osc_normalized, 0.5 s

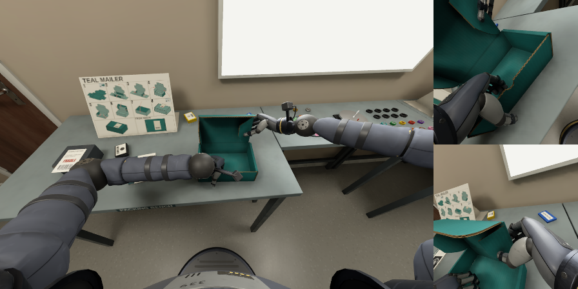R 582 -121 996, -6 81 -58, 100 8 0, 29, tips 15 23 124, 21 67 126, 4 66 125, -13 68 122, -28 67 109. L 436 -3 870, -6 2 -100, -94 32 6, 64, tips 15 -8 125, 21 -87 125, 4 -86 125, -12 -86 122, -27 -88 109. Base. Head 0 48. Camera 126 -1 1409, 67 0 -74, 0 -100 0

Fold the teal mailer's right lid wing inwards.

[-0.034, -0.057, -0.012, -0.073, -0.052, 0.089, -0.30, 0.004, -0.162, -0.014, 0.000, 0.131, -0.003, 0.006, 0.129, 0.000, -0.001, 0.127, -0.004, 0.004, 0.135, 0.003, 0.003, -0.005, 0.065, 0.000, 0.000, 0.000, -0.35, 0.000, 0.000, 0.000, 0.000, 0.000, 0.000, 0.000, 0.000, 0.000, 0.000, 0.000, 0.000, 0.000, 0.000, 0.000, 0.000, 0.000, 0.000, 0.000, 0.000]
